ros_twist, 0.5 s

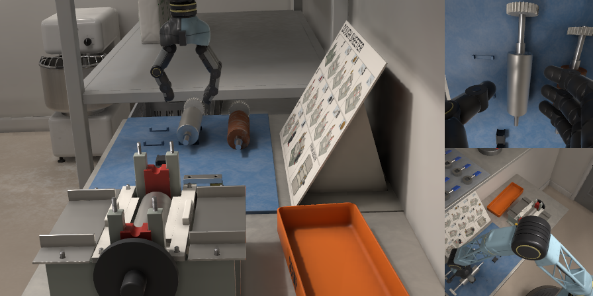R 632 339 113, 0 1 -100, 100 8 0, 67, tips 0 -46 176, 30 44 178, 0 44 178, -30 44 178. Camera 892 -1083 503, -12 93 -35, 99 12 -4

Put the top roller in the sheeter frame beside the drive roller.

twist: {linear: {x: 0.000, y: -0.013, z: -0.097}, angular: {x: 0.00, y: 0.00, z: 0.00}}
gripper: {position: 0.068}
thumb: {thumb_x: 0.000, thumb_y: 0.000, thumb_z: 0.000}
index: {index_x: 0.000, index_y: 0.000, index_z: 0.000}
middle: {middle_x: 0.000, middle_y: 0.000, middle_z: 0.000}
ring: {ring_x: 0.000, ring_y: 0.000, ring_z: 0.000}
